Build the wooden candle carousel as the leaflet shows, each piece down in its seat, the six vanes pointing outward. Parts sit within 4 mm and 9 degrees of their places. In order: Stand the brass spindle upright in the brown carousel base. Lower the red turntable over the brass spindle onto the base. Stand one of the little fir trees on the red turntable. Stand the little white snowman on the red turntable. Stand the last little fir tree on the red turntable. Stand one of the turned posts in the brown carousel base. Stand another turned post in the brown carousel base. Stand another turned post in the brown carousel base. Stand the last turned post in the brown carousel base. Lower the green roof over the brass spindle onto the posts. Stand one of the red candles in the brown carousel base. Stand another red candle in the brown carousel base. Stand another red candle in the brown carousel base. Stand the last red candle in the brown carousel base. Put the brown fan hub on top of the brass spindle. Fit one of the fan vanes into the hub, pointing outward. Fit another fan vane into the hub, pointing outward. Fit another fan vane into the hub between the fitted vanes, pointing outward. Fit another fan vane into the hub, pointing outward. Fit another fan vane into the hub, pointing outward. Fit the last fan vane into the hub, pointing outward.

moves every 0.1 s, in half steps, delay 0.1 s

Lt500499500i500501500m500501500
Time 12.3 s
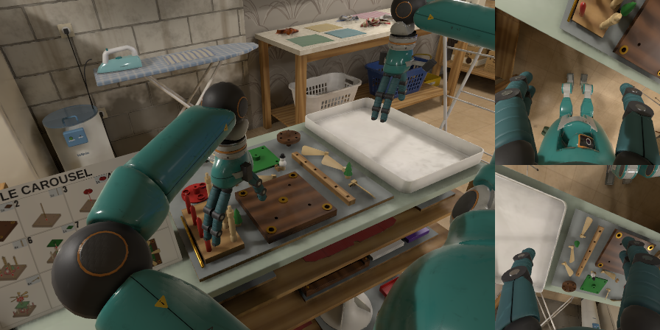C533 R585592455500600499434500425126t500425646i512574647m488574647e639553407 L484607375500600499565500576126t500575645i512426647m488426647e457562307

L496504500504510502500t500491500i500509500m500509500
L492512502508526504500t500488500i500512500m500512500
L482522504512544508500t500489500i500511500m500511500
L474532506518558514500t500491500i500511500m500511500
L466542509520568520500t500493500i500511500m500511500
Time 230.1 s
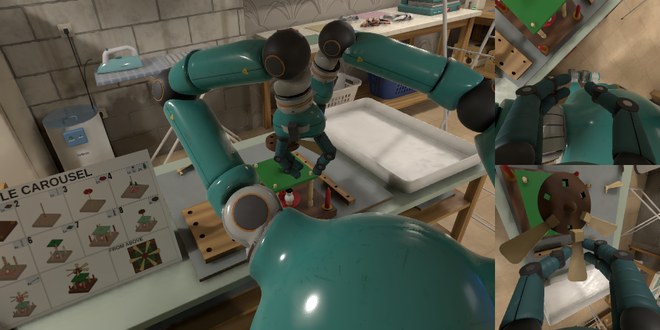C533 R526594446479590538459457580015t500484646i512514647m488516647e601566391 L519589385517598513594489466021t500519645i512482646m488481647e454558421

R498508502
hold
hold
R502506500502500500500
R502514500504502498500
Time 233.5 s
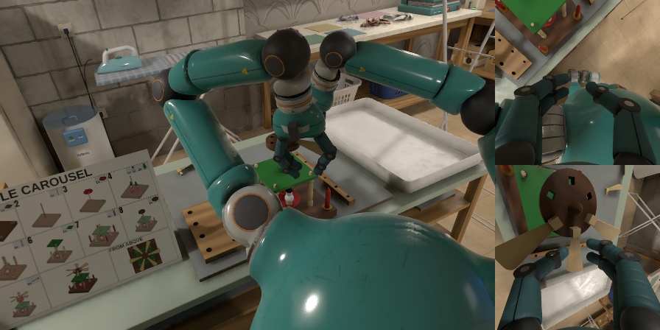C533 R527596445479589539457455578026t500478645i512521647m488521647e603568392 L519589385517598513594489466026t500522645i512479646m488479647e454558421

R571484461488514496500
R595516454488514494500 L500500504
R603536452490514496500 L490500522498502496500
R603542452490512496500e600516476 L477500544496502492500
R601548454490510496500 L455506567496502492500
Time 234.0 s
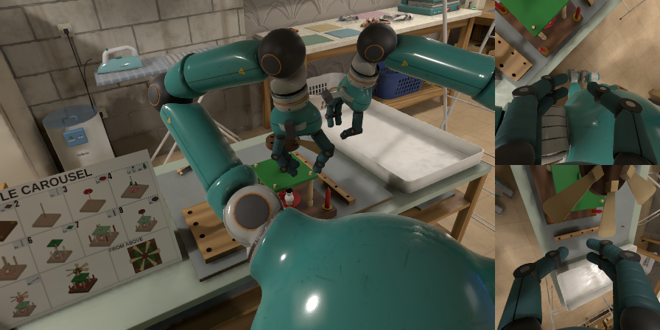C533 R547596435486593534465463586026t500478645i512521647m488521647e620566388 L519589387518598513593487466028t500523645i512478646m488478647e452560420

R599552454492510494500 L437514579498504492500
R601554454492510494500 L429520583498504496500
R601554454492510496500 L425522587498504498500
R601554456492510496500 L427524589498506500500e437538413
R599554458490510494500 L427526589498506502500e459528435
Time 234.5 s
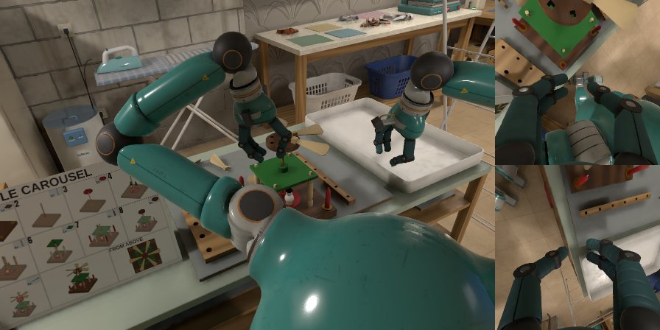C533 R578611422493596528473471592026t500478645i512521647m488521647e646574379 L500594410524597507591480463028t500523645i512478646m488478647e425577400

R593550460490510494500 L429528591498506502500e477518456
R585546463492512494500e557518441 L432532593500506504500
R566534471492512496500 L433532591500508506500
R544522479494508496500 L436532593498508508500
R522512492496504496500 L438536595496508510500
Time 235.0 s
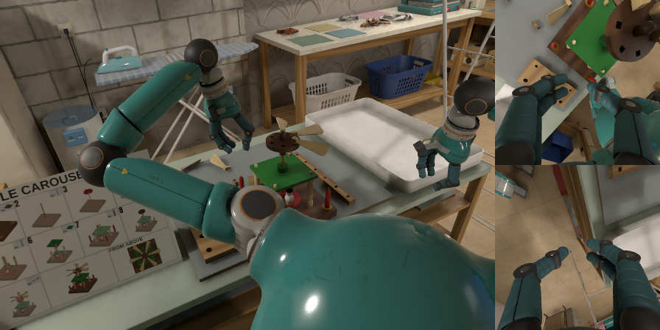C533 R600623412499598521482479596026t500478645i512521647m488521647e664580364 L481602434523597503588481458028t500523645i512478646m488478647e419582389

L440538597498510510500
L442538597498510510500
R498498500 L444540597496510512500
L448544597496512516500
L452546597496514518500
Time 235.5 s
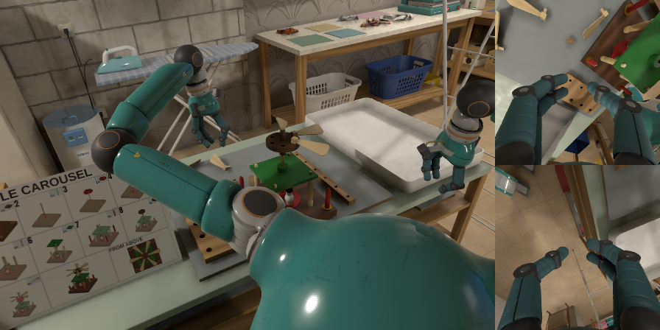C533 R602624412501598520483480596026t500478645i512521647m488521647e665581362 L465611457515599497586485451028t500523645i512478646m488478647e423580397

L454548597496514518500
L454550597496514520500
L456554595496516522500e557510575
L460560595494518526500
L463564591494520530500
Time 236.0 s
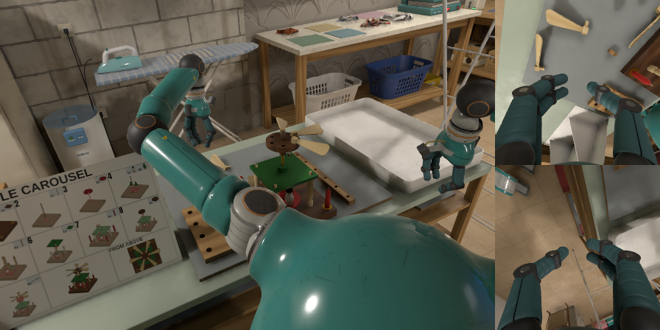C533 R602623412501598520483480596026t500478645i512521647m488521647e665581363 L449625484496599489580497440028t500523645i512478646m488478647e435582417

L465572583495520532500
L469572569495520534500
L475570550495520534500
L483556532496518528500
L490540518498512520500
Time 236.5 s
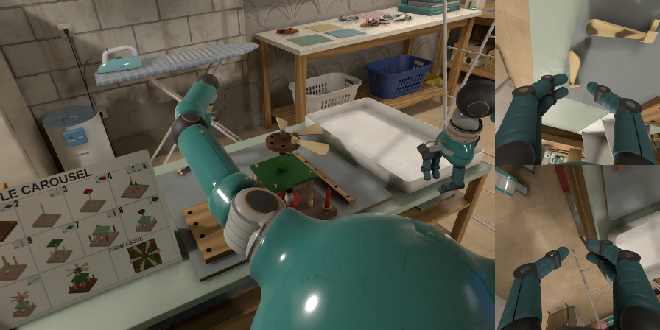C533 R602624412501598520483480596026t500478645i512521647m488521647e665581363 L438644501467593485566512426028t500523645i512478646m488478647e454591435

L496522508500506510500
hold
hold
hold
hold
L500512500
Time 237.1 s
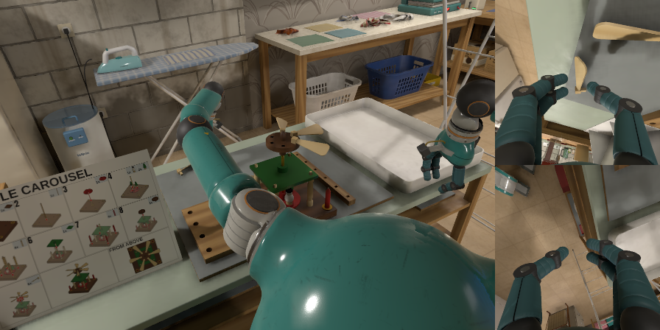C533 R602624412501598520483480596026t500478645i512521647m488521647e665581363 L437648503460591486562516424028t500523645i512478646m488478647e457594436

L498524500
L496528498
L496528498
L496526498502500502500
L496522500
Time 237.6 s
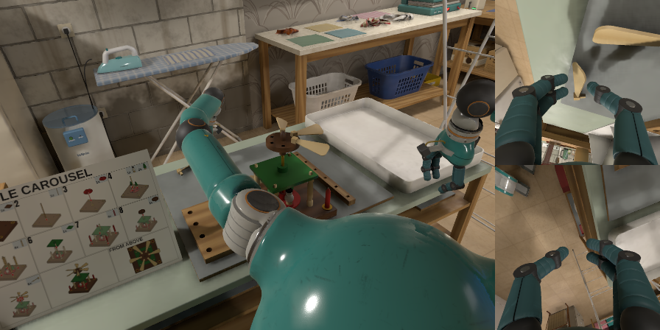C533 R602624412501598520483480596026t500478645i512521647m488521647e665581363 L436653502460591486563516424028t500523645i512478646m488478647e456596436

L496512498500500500500
hold
Lt500496500i500504500m500505500
hold
Li500504500m500505500
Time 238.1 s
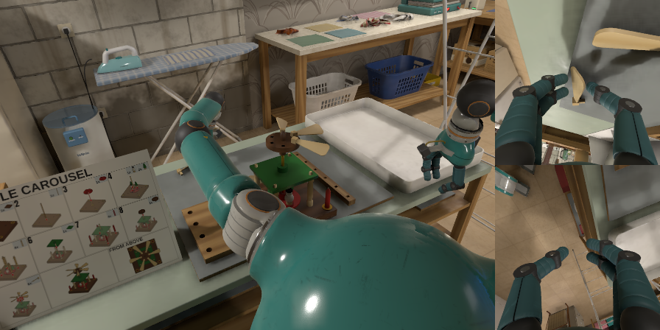C533 R602624412501598520483480596026t500478645i512521647m488521647e665581363 L436656502459590486562517424025t500521645i512479646m488480647e455597436

Lt500496500i500504500m500505500
Lt500496500i500504500m500505500
Li500504500m500505500
Lt500496500i500504500m500505500
Lt500496500i500504500m500505500
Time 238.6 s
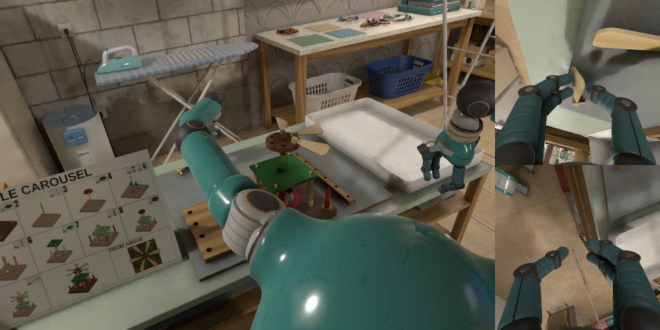C533 R602624412501598520483480596026t500478645i512521647m488521647e665581363 L436656502459590487562517424013t500516645i512485646m488487647e455597436

Lt500496500i500504500m500505500
Lt500496500i500504500m500505500
Lt500496500i500499500m500505500
Lt500496500
Lt500501500i500501500m500501499
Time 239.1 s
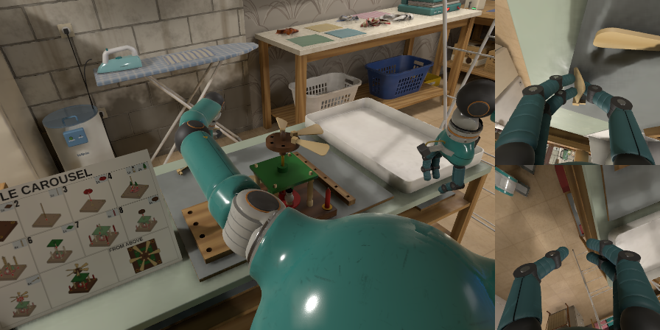C533 R602624412501598520483480596026t500478645i512521647m488521647e665581363 L436656502459590487562517424003t500511645i512488646m488493647e455597436

Lt500492496i500508497m500508496
Lt500483491i500516494m500515492
Lt500477486i500519491m500518490
Lt500479488i500516492
Lm500518491
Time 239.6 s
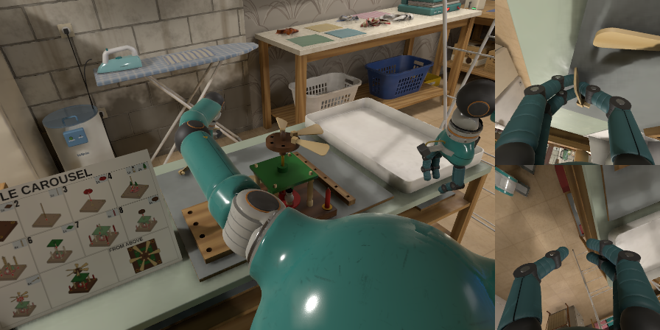C533 R602624412501598520483480596026t500478645i512521647m488521647e665581363 L436656502459590487562517424000t500508644i512492645m488495646e455597436

hold
Li500515493
hold
R498492492 L500488500
R492476480 L500468500
R483456464 L504446494502500496500
R477440450 L508432484504502490500
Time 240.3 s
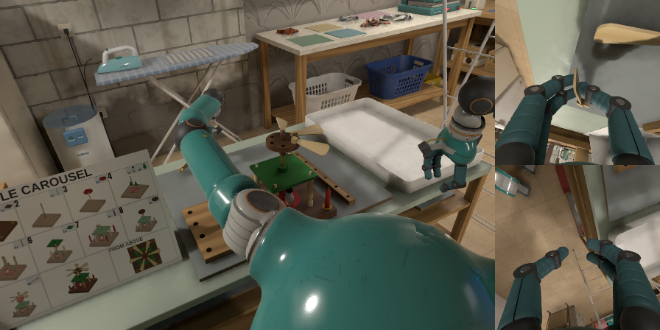C533 R601620409501598520483480596026t500478645i512521647m488521647e665580362 L436652502460591487562517424000t500508644i512492645m488495646e455595436

R473432444 L520422470508502482500
R475432444e488452486 L533414453512504476500
R479444454 L545414437512504474500
R483458466 L555422425512504474500
R492476480 L561436417510502476500
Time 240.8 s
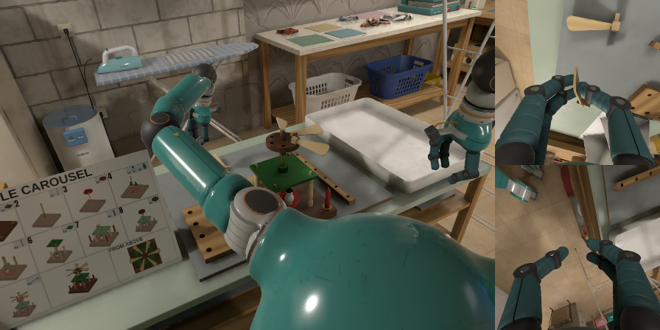C533 R595603395501598521483480596026t500478645i512521647m488521647e662569359 L445630490477597498562513423000t500508644i512492645m488495646e440584423

L563446411508502478500
R500498500 L567456409506502482500
L568466405502502486500
L570472401500500490500
L570478401500500494500
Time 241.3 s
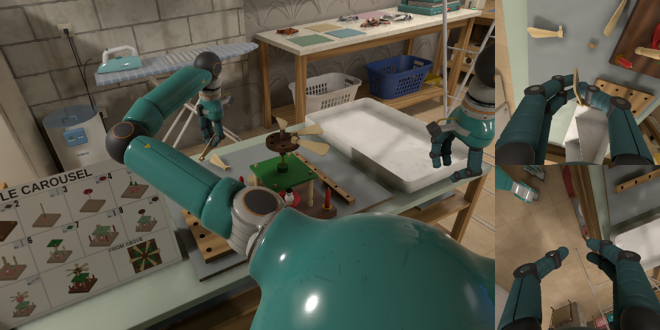C533 R594601394501598520483480596026t500478645i512521647m488521647e661567359 L463617466492600505562509422000t500508644i512492645m488495646e427580406

L570484401
L570490399496500500500
L568492397494498504500
L570496397494498506500
L570498397492498510500
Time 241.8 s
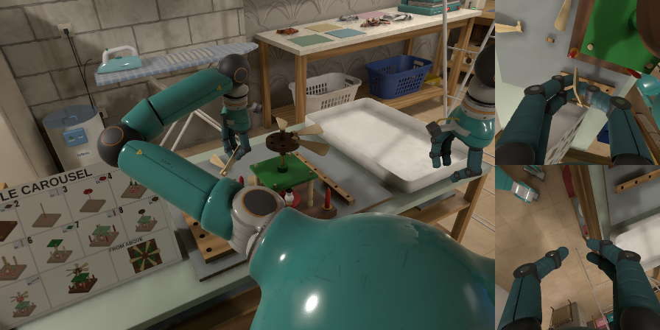C533 R594601394501598520483480596026t500478645i512521647m488521647e661567359 L482613439491599505562510423000t500508644i512492645m488495646e425579401

L570498397490498512500
R500500500 L570498397488496516500e567480577
L570498397486496520500e589468585
L570492403486496524500e615458586
L567490411484496528500e631456578
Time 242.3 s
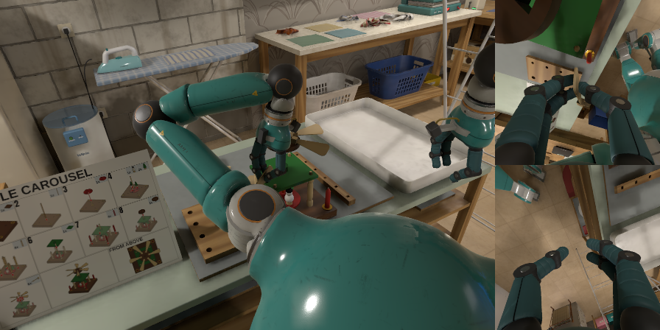C533 R594601394501598520483480596026t500478645i512521647m488521647e661567359 L501612412476597498562514423000t500508644i512492645m488495646e440574418

L557486429484496526500
L543486451488496520500
L526490472492496512500
L510496488
Lt500481490i500516493m500519490
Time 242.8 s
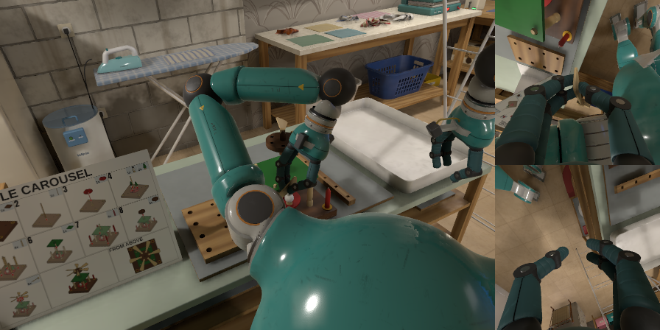C533 R594601394501598520483480596026t500478645i512521647m488521647e661567359 L512609398459590488562518423000t500508644i512492645m488495646e467566432

L500500500498500500500
hold
B500499501
B500498506
B500495512
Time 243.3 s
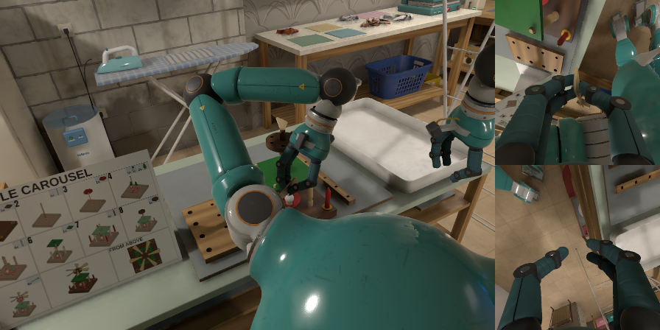C533 R594601394501598520483480596026t500478645i512521647m488521647e661567359 L512609398459590487562518423000t500508644i512492645m488496646e467566432

B500493518
B500490524
B501488530
B501485536
B501483541
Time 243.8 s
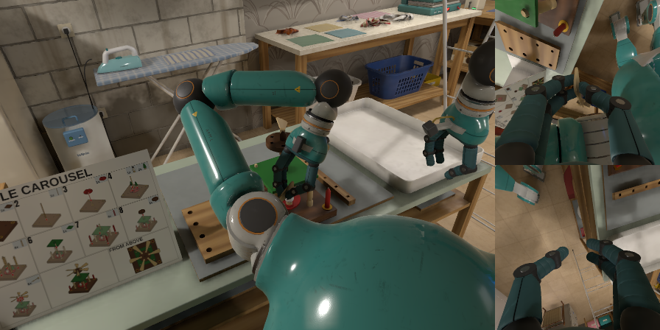C533 R592601397499598520474480594026t500478645i512521647m488521647e662567367 L510609393460590484568518429000t500508644i512492645m488496646e463566425

B501481547
B501479552
B501477557
B501475561
B501473565
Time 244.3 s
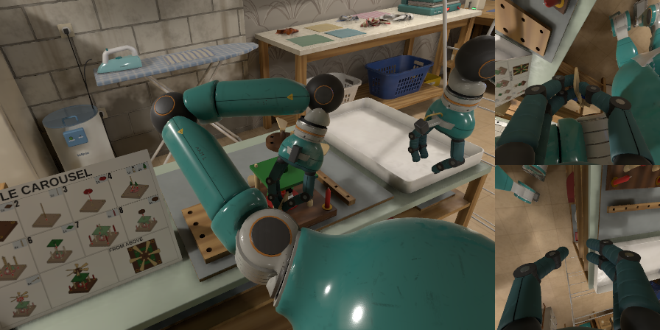C533 R587601402495598520456480588026t500478645i512521647m488521647e661567386 L507609383464590476581518444000t500508644i512492645m488496646e455566406

B502472568
B502471572
B502469576
B503468578
B503467580
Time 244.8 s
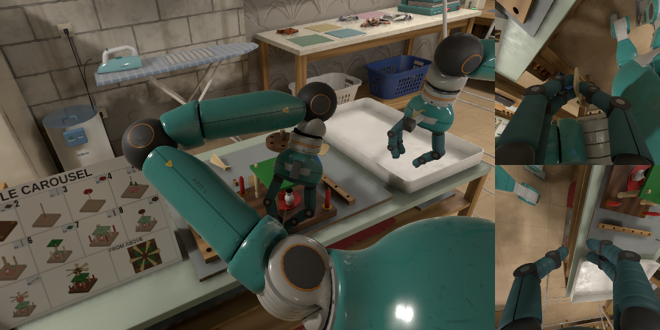C533 R578601408490598518434480572026t500478645i512521647m488521647e654567412 L506609368472590467593518468000t500508644i512492645m488496646e450566376

B503467582
B502467583
B502466584
B503465585
B503465585
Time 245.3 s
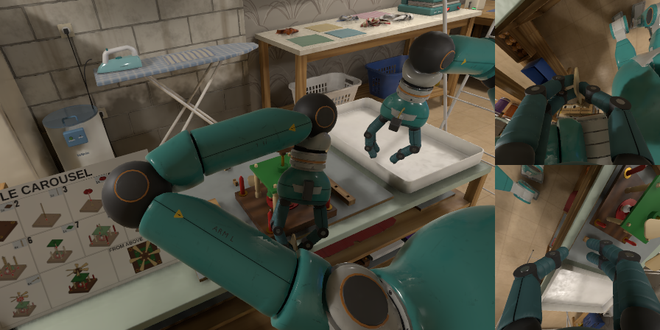C533 R566601411485598514415480548026t500478645i512521647m488521647e638567439 L511609351483590460598518499000t500508644i512492645m488496646e455566342

B503466583
B503467582
B502467581
B502468579
B502468577
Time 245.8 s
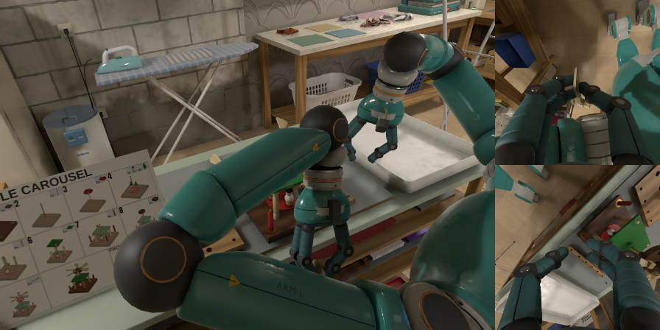C533 R554601411482598508404480519026t500478645i512521647m488521647e614567460 L520609337497590457594518529000t500508644i512492645m488496646e470566310

B502470575
B502471572
B502473567
B502474563
B502476559
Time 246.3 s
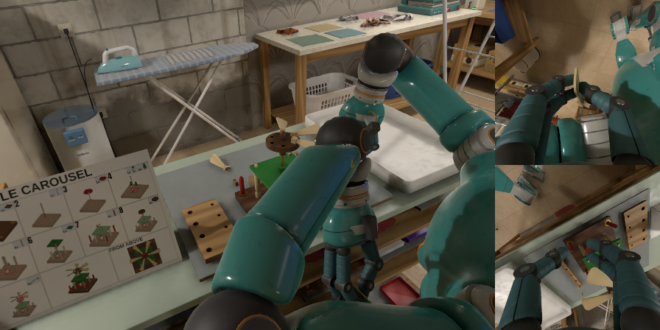C533 R544601408480598503402480492026t500478645i512521647m488521647e587567471 L532609327508590458582518554000t500508644i512492645m488496646e491566288

B501477555
Li500516491 B501480550
B501482545
B500484539
B500486533
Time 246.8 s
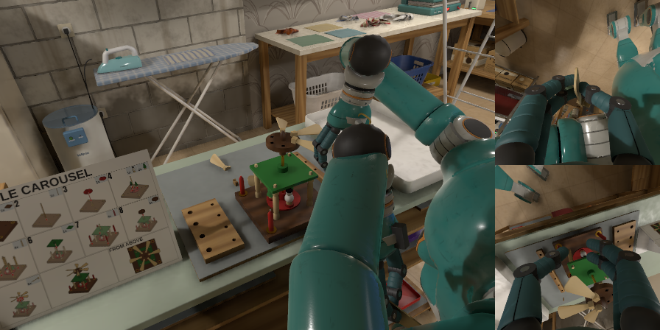C533 R538601405480598499405480475026t500478645i512521647m488521647e567567474 L540609323516590460572518568000t500508644i512493645m488496646e510566275

B500489527
B500491522
B500494516
B500496509
hold
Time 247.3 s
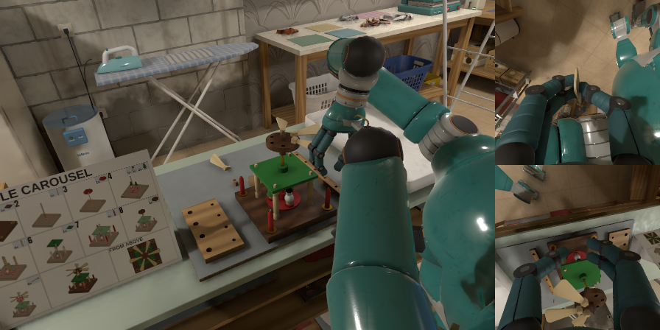C533 R535601402480598497408480466026t500478645i512521647m488521647e557567474 L546609321520590462565518574000t500508644i512493645m488496646e520566271

hold
hold
L500500502500498498500
L498494516500486494500
L497488532498472490500
